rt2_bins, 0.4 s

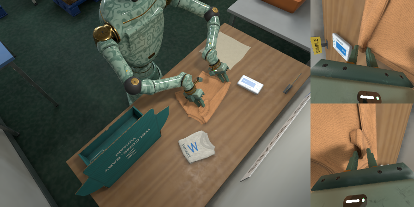R 619 -49 37, 57 11 -81, 80 17 58, 26. L 621 192 36, 63 12 -76, -75 -15 -65, 24. Base. Camera 898 -588 1128, -39 29 -87, 71 70 -9

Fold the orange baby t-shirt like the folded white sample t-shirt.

0 108 124 139 127 136 128 190 108 124 136 126 136 128 194 128 128 128
